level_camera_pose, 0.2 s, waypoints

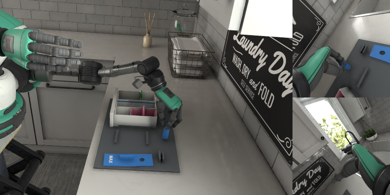R -148 176 542, 91 17 37, 40 -21 -89, 96, tips 15 -12 123, 21 106 124, 4 106 125, -13 107 122, -28 104 102. L 112 527 783, -1 100 0, -87 -1 50, 5, tips 15 -37 124, 24 -53 126, 6 -59 125, -10 -40 61, -21 -40 55. Base. Camera 1521, 3 47 88, 100 -7 0
R463544386591517537540479411096t500500500i500500500m500500500r500500500l500500500 L528632446499600500413499550005t500500500i500500500m500500500r500500500l500500500 B500500500

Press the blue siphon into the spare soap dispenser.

L528624446499600500414499550000t501489496i499506498m500506498r500500498l500500499
